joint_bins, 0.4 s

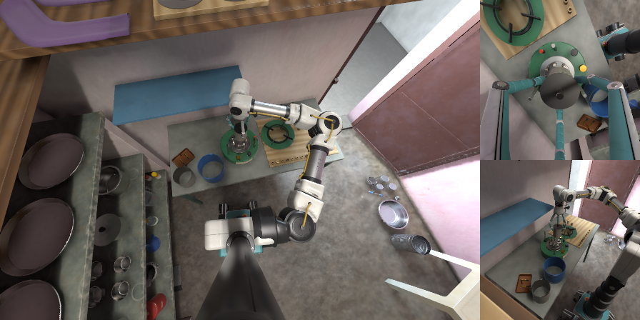R joints 102 31 -88 107 101 -95 -51, 549 -55 274, -1 -1 -100, -61 79 0, 66, tips 0 -39 198, 35 20 199, -33 19 199. Torso joints 377. Base. Camera 55 -10 1076, 36 -3 -93, -9 -100 0

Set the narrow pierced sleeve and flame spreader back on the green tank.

118 126 124 126 117 135 127 74 128 128 128 128 128 128 128 128 128 128 128 128 128
